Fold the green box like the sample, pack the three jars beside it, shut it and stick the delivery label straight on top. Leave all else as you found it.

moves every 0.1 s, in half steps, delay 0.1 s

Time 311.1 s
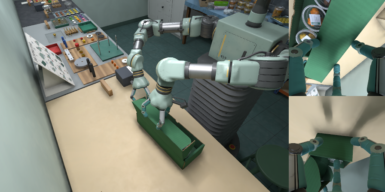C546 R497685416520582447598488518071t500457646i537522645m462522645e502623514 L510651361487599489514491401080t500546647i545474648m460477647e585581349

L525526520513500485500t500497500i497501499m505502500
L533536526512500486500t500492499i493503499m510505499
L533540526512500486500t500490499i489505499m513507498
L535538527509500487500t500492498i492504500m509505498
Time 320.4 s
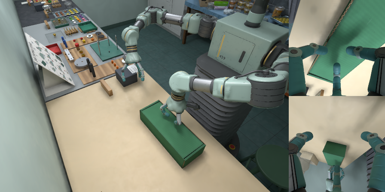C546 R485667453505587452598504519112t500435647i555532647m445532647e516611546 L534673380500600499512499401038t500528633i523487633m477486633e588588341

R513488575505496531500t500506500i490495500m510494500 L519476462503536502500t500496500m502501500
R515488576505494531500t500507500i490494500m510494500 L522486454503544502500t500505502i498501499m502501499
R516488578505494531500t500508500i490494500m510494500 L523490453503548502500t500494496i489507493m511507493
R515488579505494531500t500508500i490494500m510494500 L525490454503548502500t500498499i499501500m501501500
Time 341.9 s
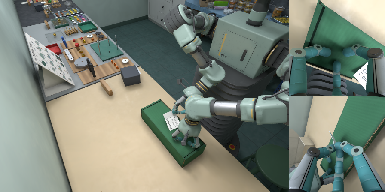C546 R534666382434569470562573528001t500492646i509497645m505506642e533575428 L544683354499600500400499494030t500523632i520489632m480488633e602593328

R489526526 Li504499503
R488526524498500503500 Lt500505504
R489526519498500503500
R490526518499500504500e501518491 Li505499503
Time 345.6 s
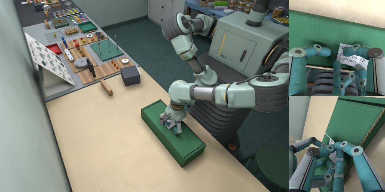C546 R531675389431566469560575527001t500492646i509497645m505506642e532581426 L532680372500600500404500529030t500523633i520489633m480488633e588592340

L499514516
L499516512
R499502504t501520488m520479475 L500520507
R499504504 L502520504
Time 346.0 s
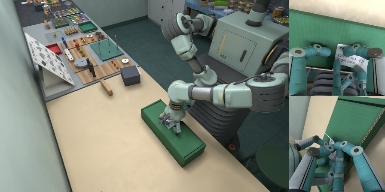C546 R530675390431566469560576527001t500492646i509496645m505506642e532581426 L531682374500600500404500529030t500523633i520488633m480488633e587594341

R499504504 L502516504499500502500
R498504506 L503512502
R498504506
hold
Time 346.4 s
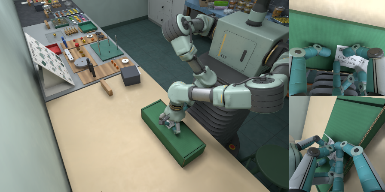C546 R530676390431565468559576527001t500492646i509496645m505505642e532582426 L531683374499600501404499529030t500523632i520488632m480488632e587594341

hold
Li498501500m502501500
Lt500498499i496503498m504503498
Lt500497499i495503498m505503498
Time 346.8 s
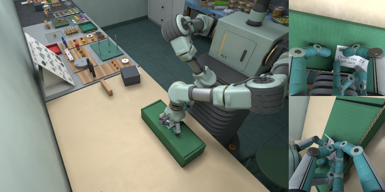C546 R530677390431565469560576527001t500492646i509496645m505505642e532583426 L531683374499600500404499529028t500522631i519489631m482489631e586595341

Rt500510495i479492486m512489489 L503510502
Rt500501500i499500500m501500500 L504514501t500499501i499501500m501501500
Rt500499500i501501500m499501500 L504514501i501500501m499500501
Rt500498500i502501500m498501500 L504514501t500502503i502499502m498499502
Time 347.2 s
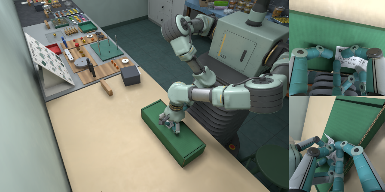C546 R530677390431565469560576527004t500490647i511497646m504508643e531583426 L531684374499600500404499529021t500519629i516491629m485491630e586595341

Rt500496499i502502499m497500499 Lm497499502
Rt500493499i505506499m490502501 Li503498502
Rt500492500i506508500m488504503 Lt500503503m496498502
Rt500496500i504511501m485504504
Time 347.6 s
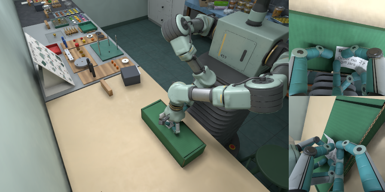C546 R530677391431566469560576527011t500484646i515502645m498509642e531583426 L531684374499600500404499530021t500519629i516491629m485491630e586595341

Ri501507501m485503504 Li503498503
R500498503t500501500i499504501m485502504
R500498507m484502505
R498498510t500503499i497499499m494497502
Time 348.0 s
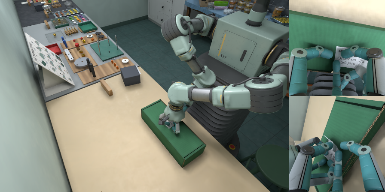C546 R529677391431565469560576527018t500481647i516509647m490509644e531583427 L531684374499600500405499530021t500519629i516490629m485490630e586595341

R497498515t500507498i493497497m502495499 Li504498503m496499503
R495496518t500508496i492496495m507493496
R493496524t500507497i494497497
R492494529t500503499i499499500m503496499
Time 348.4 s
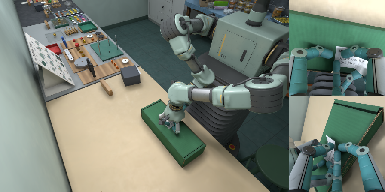C546 R529677393431566469560576527008t500486645i509506643m491507644e530582427 L531684374499600500404499530021t500519629i516491629m484490630e586595341

R493492531t500496502i506503504m493504503
R494494523m492505504
hold
hold
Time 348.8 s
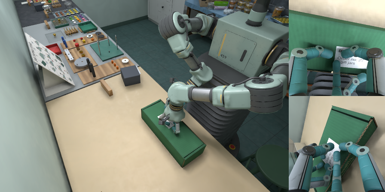C546 R528676397431566469560576527016t500484646i514508646m486508646e528581430 L531684374499600500404499529021t500519629i516491629m484490630e586595341

hold
hold
R492490521t500491500i508505500m492505500e495486511 L504504501
R484482540501500498500t500483500i515509500m485509500e494468523 L504492501
R471470558505496493500t500476500i521512500m479512500e477448554 L504482501
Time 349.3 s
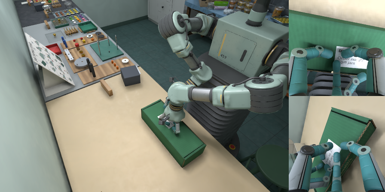C546 R527676399431566469560575527025t500479646i517510647m482510647e528581430 L531684374499600500404499529022t500519629i516490630m484490630e586595341

R463462567509492487500t500474500i524514500m477514500e455436593 L504474501
R454454573513484478500t500473500i525514500m476514500e428434648 L503466502
R448448578515480472500t500473500i525514500m475514500e406446703 L502464504500498500500t500501501
R445448579516480467500e407466733 L499474509500488500500m499499500
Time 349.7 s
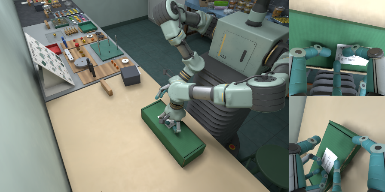C546 R520669410440574469565567536098t500442647i549528647m451528647e519569450 L532680374500600500404500529028t500522632i519489632m481489632e587592341

R459462559513486475500i510506499e435486684 L499484509500486500500
Re464500607
hold
hold
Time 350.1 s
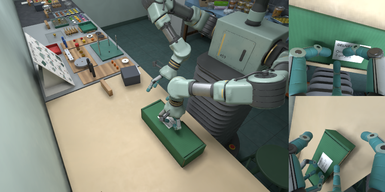C546 R514665418451582470569558543119t500432647i559534646m442533647e511567473 L531678375500600500403500523030t500523633i519489632m480489632e587591341

R504496498500500500500
L503498500
hold
hold
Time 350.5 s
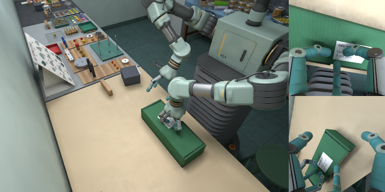C546 R515665418451582470569558543119t500432647i559534646m442534647e511567473 L531678375500600500403500523030t500523633i519489632m480488632e587591341

R496492509502498497500e492506526 L500498503500496500500
R486486520505496493500e484508562 L499498504499490502500
R469474541509496484500e477516616 L499500509499480502500
R452466564513498478500e476530656 L496500512498470503500
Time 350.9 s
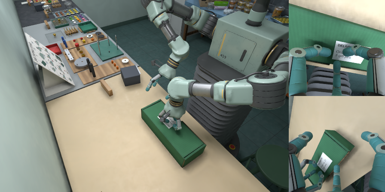C546 R513664419453583471570555545119t500432647i559534646m441534647e510567477 L531678375499600500402499520030t500523633i519489632m480488632e587591341

R441458581518498471500e484540677 L496498517498462503500
R438456588519498469500e491550672 L495498518498460503500
R437456590519498467500e500556649 L497516515499468502500
R437456590520498468500e508544621 L499540509
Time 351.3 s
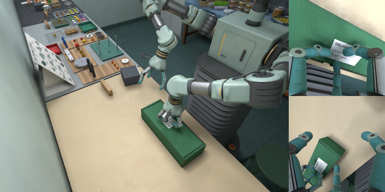C546 R503657434468593480578538550119t500432647i559534646m441534647e507575509 L530678378498600498400498499030t500523633i519489632m480488632e585591343

R453466570517498473500 L500546503500490500500
R473478542 L503534500
L502504497
L505486496i501500501
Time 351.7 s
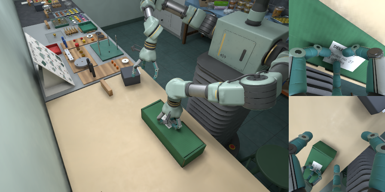C546 R497653443479597486581525553119t500432647i559534646m441534647e508578519 L529683378498600498400498494029t500522632i519489632m480488632e584595343

L504472498t500502501
L503460500m500500501
L495464514t500501500
L487478530
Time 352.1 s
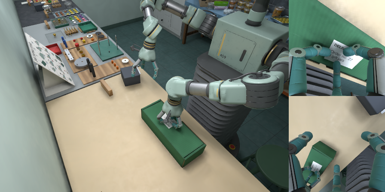C546 R496653443480597486581524553119t500432647i559534646m441534647e509578519 L529680378498600498400498494031t500524633i520489633m480488633e585593343

L484510533t500499500
L487540522
L496546509
L502532501
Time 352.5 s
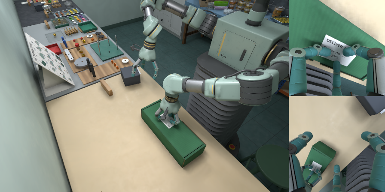C546 R496653443480597486581524553119t500432647i559534646m441534647e509578519 L526683382498600498400498494030t500523633i520489633m480488633e581595347

L503504500
L504488501t500501501
L503474500
L503460500
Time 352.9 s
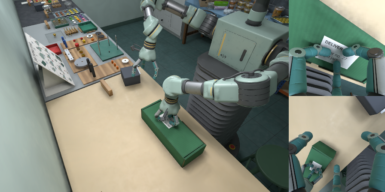C546 R497653443480597486581524553119t500432647i559534646m441534647e509578519 L527683382498600498400498494030t500523632i520489632m480489633e581595347

L495464511
L487478530
L481508533
L487538525
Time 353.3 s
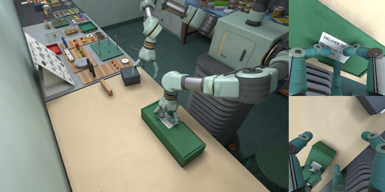C546 R497653443480597487581524553119t500432647i559534646m441534647e509578519 L525678385498600498400498494030t500523633i520489633m480489633e581592348

L495546511
L500532503
L503504500
L504488501
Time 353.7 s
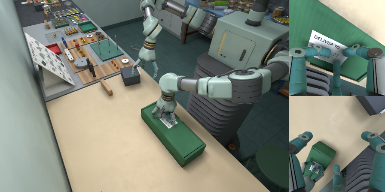C546 R497653443480597486581524553119t500432647i559534646m441534647e509578519 L523683387498600498400498494029t500522632i520489632m481488632e578596351

L503474500
L503460500
L493462517
L480478539
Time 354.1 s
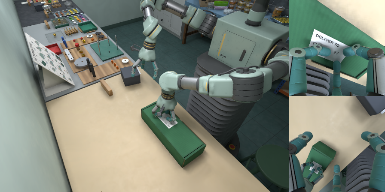C546 R496653443480597487581524553119t500432647i559534646m441534647e509578519 L523679387498600498400498494030t500523633i520489633m480489633e578593351

L476510544
L483540532
L492546514
L500532503
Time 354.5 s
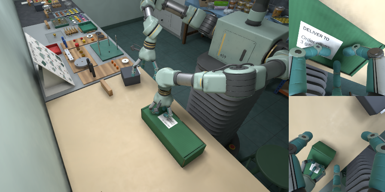C546 R496653443480597486581524553119t500432647i559534646m441534647e509578519 L520683393499600498400499494030t500523633i520489633m480488633e574597356

L503502500
L503488500i500500501
L503472500
L503460500
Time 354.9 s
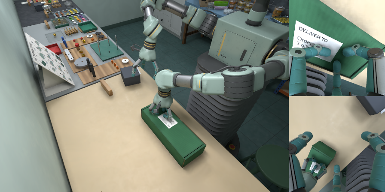C546 R497653443480597487581524553119t500432647i559534646m441534647e509578519 L520683393498600498400498494030t500523633i520489632m480489633e574597356

L503462500
L506474499
hold
hold
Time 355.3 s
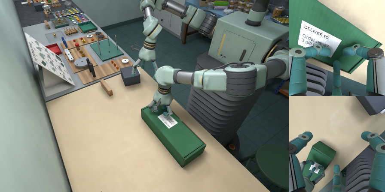C546 R497653443480597486581524553119t500432647i559534646m441534647e509578519 L520678393498600498400498494030t500523633i520489633m480488633e575594356

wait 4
R504496498 L504498498
hold
L504498498
R504498498
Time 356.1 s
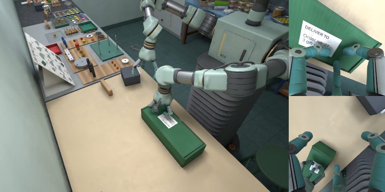C546 R497653443480597486581524553119t500432647i559534646m441534647e509578519 L520678393498600498400498494030t500523633i520489633m480488633e575593356

hold
hold
L517460483502500501500t500501500i501499500m499499500
L531426466t500509500i508495501m491495501
L552414444500496503500t500512506i516491511m484491511
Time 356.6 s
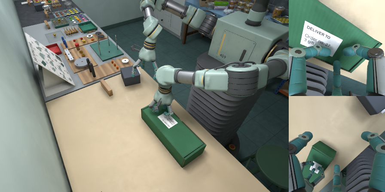C546 R497653443480597486581524553119t500432647i559534646m441534647e509578519 L521675392498600498400498494032t500524633i521488633m480488633e576593355

L571430430500492503500t500522514i517490512m483490512
L584450422499490502500t500521512i519489510m482489510
L589462418499488502500i512493505m488493505
L590466417499488502500
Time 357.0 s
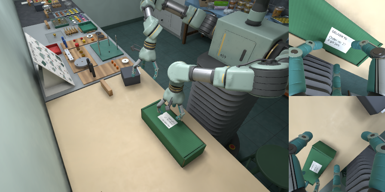C546 R497653443480597486581524553119t500432647i559534646m441534647e509578519 L531664381496600498401496491079t500548646i541476645m459476645e586583345

L590468417499488502500
L592468418499488502500t500502500
L592468418499490502500
L592468418499488502500
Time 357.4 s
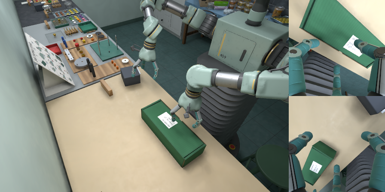C546 R497653443480597486581524553119t500432647i559534646m441534647e509578519 L547659366495600497402495483089t500552647i545474647m455474647e606578330

L592468418499488502500e610480450
L592468418499488502500e613482457
L592468418499488502500e615486461
L592468418499488502500e617492465
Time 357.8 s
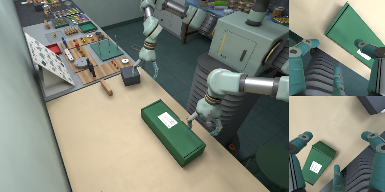C546 R497653443480597486581524553119t500432647i559534646m441534647e509578519 L559655354494600497403493478089t500553647i545474647m455474647e619575324

L590468417499488502500e618498471
L590468417499490502500e619502476
L587470422499490502500e615506483
L563476444e580506490
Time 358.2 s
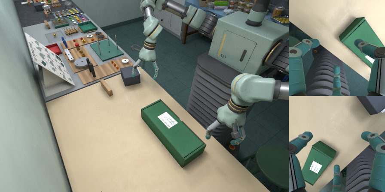C546 R497653443480597486581524553119t500432647i559534646m441534647e509578519 L573650341493600496404492472089t500553647i545474647m455474647e639575319

Le542504495
L514494490500498500500
hold
R500498503
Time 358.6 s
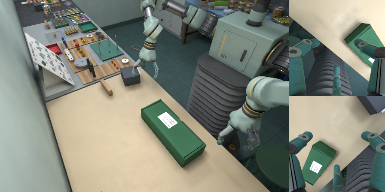C546 R497653442480597487581524553119t500432647i559534646m441534647e509578519 L579648335492600496405491469089t500553647i545474647m455474647e650575318

hold
hold
hold
hold
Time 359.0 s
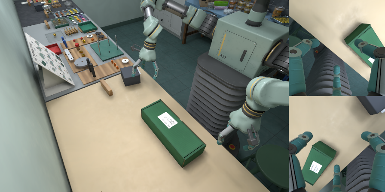C546 R497653443480597487581524553119t500432647i559534646m441534647e509578519 L579648335492600496405491469089t500553647i545474647m455474647e650575318

hold
hold
hold
hold
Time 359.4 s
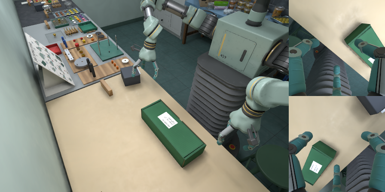C546 R497653443480597487581524553119t500432647i559534646m441534647e509578519 L579648335492600496405491469089t500553647i545474647m455474647e650575318

done
